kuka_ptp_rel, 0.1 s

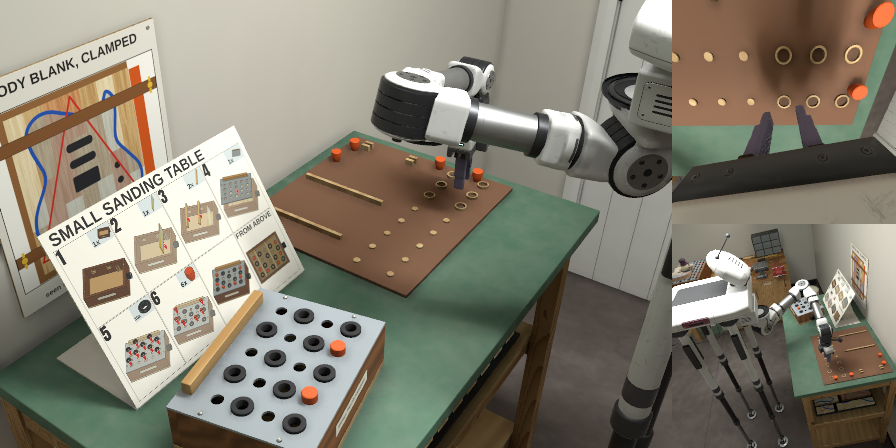R joints -39 104 99 128 85 75 -99, 587 -150 931, 0 1 -100, 20 -98 -1, 33. Torso joints 687. Base. Camera 19 1117 1758, 47 -68 -57, -82 -57 0

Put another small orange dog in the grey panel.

PTP_REL {A1 4.07, A2 -0.50, A3 0.43, A4 -2.73, A5 -0.06, A6 0.17, A7 -1.34}
